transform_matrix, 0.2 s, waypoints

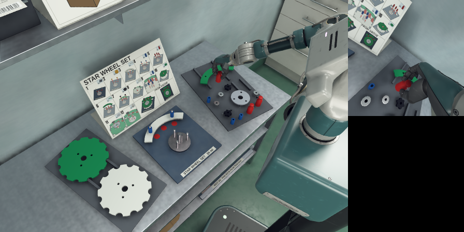R 445 -477 903, 0 0 -100, 94 -33 0, 20, tips 15 29 124, 24 64 125, 6 65 125, -10 43 56, -22 42 51. Base. Camera 147 420 1812, 31 -51 -80, -85 -53 1
matrix: 0.329 0.944 0.004 0.445 0.944 -0.329 -0.004 -0.477 -0.003 0.005 -1.000 0.903; gripper: 0.020; thumb: 0.015 0.029 0.124; index: 0.024 0.064 0.125; middle: 0.006 0.065 0.125; ring: -0.010 0.043 0.056; little: -0.022 0.042 0.051
base: 0.000 0.000 0.000

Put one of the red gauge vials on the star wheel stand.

matrix: 0.178 0.984 0.002 0.455 0.984 -0.178 -0.002 -0.438 -0.002 0.003 -1.000 0.907; gripper: 0.006; thumb: 0.016 0.041 0.121; index: 0.023 0.058 0.124; middle: 0.006 0.060 0.124; ring: -0.010 0.043 0.055; little: -0.021 0.041 0.052
